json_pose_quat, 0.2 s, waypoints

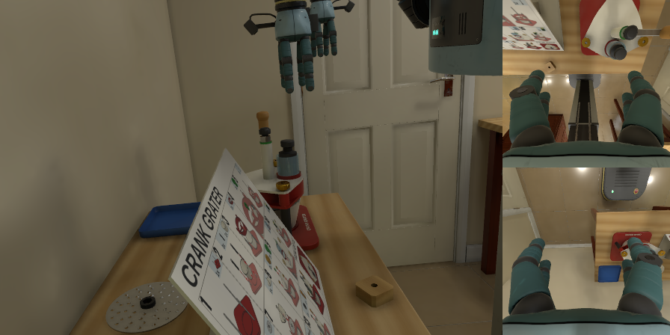R 294 -399 409, 0 0 -100, 0 100 0, 112, tips 19 -66 131, 19 66 131, -19 66 131, -19 -66 131. L 411 -18 357, 0 0 -100, 0 -100 0, 112, tips 19 66 131, 19 -66 131, -19 -66 131, -19 66 131. Base. Camera 481 765 414, 5 -96 -27, -99 -2 -10
{"right": {"position": [0.294, -0.399, 0.409], "rotation": [0.001, 0.000, -1.000, -0.001], "gripper": 0.112, "thumb": [0.019, -0.066, 0.131], "index": [0.019, 0.066, 0.131], "middle": [-0.019, 0.066, 0.131], "ring": [-0.019, -0.066, 0.131]}, "left": {"position": [0.411, -0.018, 0.357], "rotation": [0.001, -1.000, 0.000, 0.001], "gripper": 0.112, "thumb": [0.019, 0.066, 0.131], "index": [0.019, -0.066, 0.131], "middle": [-0.019, -0.066, 0.131], "ring": [-0.019, 0.066, 0.131]}, "base": [0.000, 0.000, 0.000]}

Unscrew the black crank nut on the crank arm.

{"right": {"position": [0.294, -0.398, 0.409]}, "base": [0.011, -0.033, 0.017]}
